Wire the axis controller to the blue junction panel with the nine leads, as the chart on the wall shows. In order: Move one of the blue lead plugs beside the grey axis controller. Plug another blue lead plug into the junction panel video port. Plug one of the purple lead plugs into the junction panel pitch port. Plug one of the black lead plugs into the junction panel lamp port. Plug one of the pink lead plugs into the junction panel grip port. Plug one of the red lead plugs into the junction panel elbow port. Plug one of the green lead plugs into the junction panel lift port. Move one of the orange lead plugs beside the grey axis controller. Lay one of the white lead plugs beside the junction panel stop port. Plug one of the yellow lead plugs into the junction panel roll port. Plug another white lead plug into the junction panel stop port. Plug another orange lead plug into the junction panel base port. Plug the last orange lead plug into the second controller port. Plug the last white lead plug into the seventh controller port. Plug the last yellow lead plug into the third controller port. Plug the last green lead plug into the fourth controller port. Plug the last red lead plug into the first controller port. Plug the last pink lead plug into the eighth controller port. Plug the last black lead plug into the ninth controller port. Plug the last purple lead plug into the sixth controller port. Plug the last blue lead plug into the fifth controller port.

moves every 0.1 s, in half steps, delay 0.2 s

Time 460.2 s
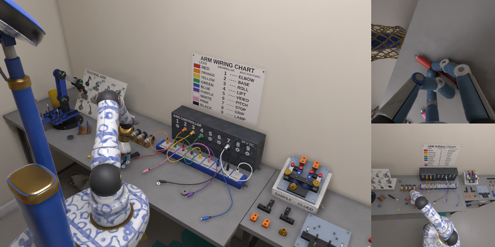C532 R414756554479593469553537576014t500529602i509500643m492500643e425639517

R499468498
R500458500t500500499i487498493m513498493
R500462500i485496491m515496491
R500478500t500500501i484495490m516496490
Rt500500501m517495489
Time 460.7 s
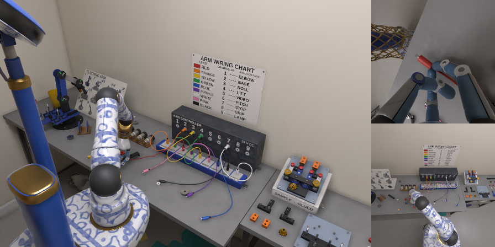C532 R414749554479593469553537576015t500529602i509502644m492501644e425635515

Ri483495489
Rm517496489
R500494500
R501466502500502500500
R506434501502506499500
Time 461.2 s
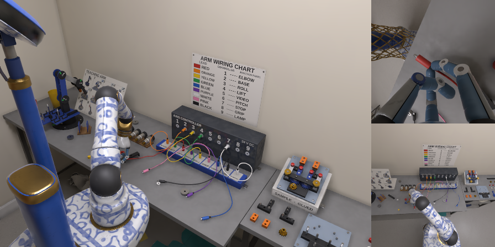C532 R414747554479593469553537576014t500529603i509499643m493498642e425633514

R520410501500522493500
R536400507500540486500
R546406510502558482500
R551418511504572478500
R555428514503576479500
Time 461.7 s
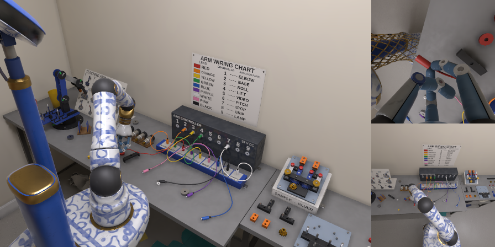C532 R421724555480595477576530558015t500529602i509499642m493498642e426618503

R557432517505576482500
R559436520507576486500
R562440524507578488500
R566446530506578491500e498490487
R567452535507578493500
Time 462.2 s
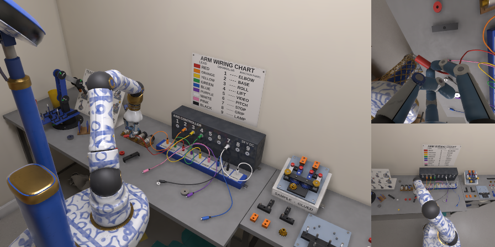C532 R437705561484599496598515490014t500529603i509498642m493498642e426609493

R569460538509578496500
R571466541512578499500
R572474546511578502500
R571482549511578505500
R569496552513578508500
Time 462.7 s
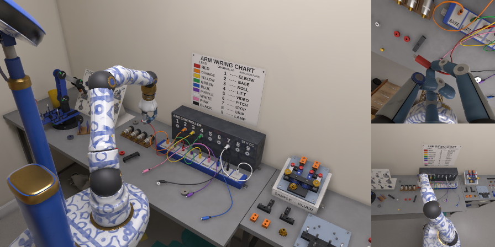C532 R457695573489598514565517426015t500529602i509498642m493498642e428610495

R566512555515578512500
R556534554516576513500
R545554549516576516500
R529570543518574519500
R517580537519572521500e495536528
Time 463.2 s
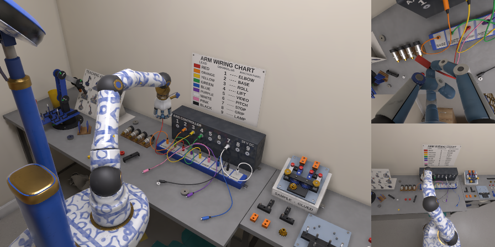C532 R473700588494595531495531405014t500529603i509498642m493498642e433619504

R510586532517566522500
R508588533515556519500
R513576534512538514500
R520560537506520508500
R523546538
